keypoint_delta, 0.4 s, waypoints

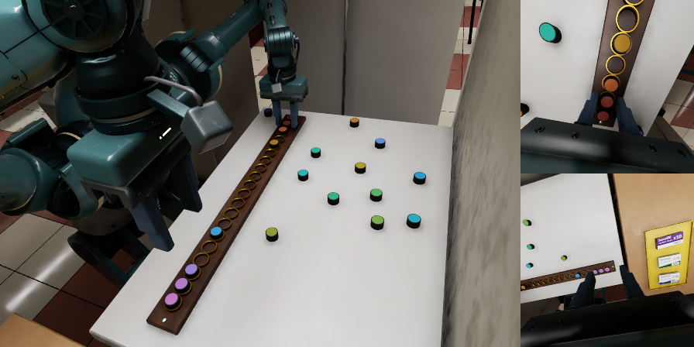R -117 252 249, 0 100 0, -40 0 -92, 44. L 7 499 812, 0 100 0, -91 0 40, 32. Base. Camera 532, -8 63 77, 99 12 0

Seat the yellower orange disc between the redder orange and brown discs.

R500500500 L510484500489501505511501495 B500500500
